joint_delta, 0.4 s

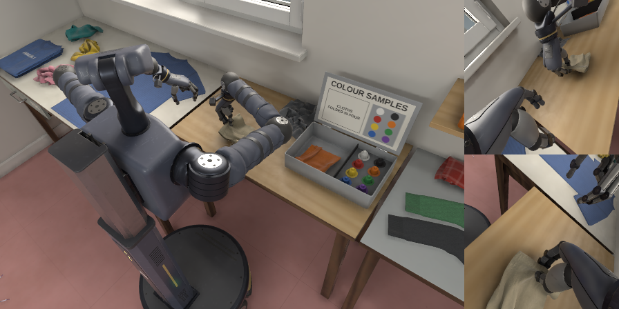R joints 73 5 -80 79 75 -81 -16, 490 74 44, -2 -38 -92, 4 92 -38, 0, tips 16 42 123, 23 56 125, 6 55 124, -11 43 56, -22 42 51. L joints 96 82 -102 125 84 -48 7, 449 279 122, 0 -1 -100, -80 60 0, 60, tips 15 -9 125, 23 -84 125, 6 -84 125, -10 -40 66, -22 -39 60. Torso joints 600. Base. Camera -259 -649 1006, 47 47 -75, 61 -79 -11

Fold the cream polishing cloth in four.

R486495503491494524492500t501515494i499492497m500494497r500500500l500500500 L500500500500500500500501t500499500i500500500m500501500r499500500l501500499 B500500500
